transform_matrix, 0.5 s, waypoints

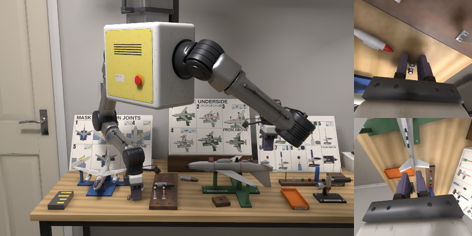R 494 -201 204, -2 1 -100, 70 72 -1, 17. L 31 129 14, 2 -4 -100, -49 -87 3, 25. Base. Camera -791 -967 643, 68 70 -21, 72 -69 0
right matrix: -0.718 0.696 -0.023 0.494 0.696 0.718 0.010 -0.201 0.023 -0.008 -1.000 0.204; gripper: 0.017
left matrix: 0.873 -0.487 0.024 0.031 -0.486 -0.873 -0.043 0.129 0.042 0.026 -0.999 0.014; gripper: 0.025
base: 0.000 0.000 0.000

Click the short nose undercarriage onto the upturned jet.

right gripper: 0.020
left matrix: 0.873 -0.487 0.031 0.031 -0.486 -0.873 -0.038 0.129 0.045 0.018 -0.999 0.014; gripper: 0.000
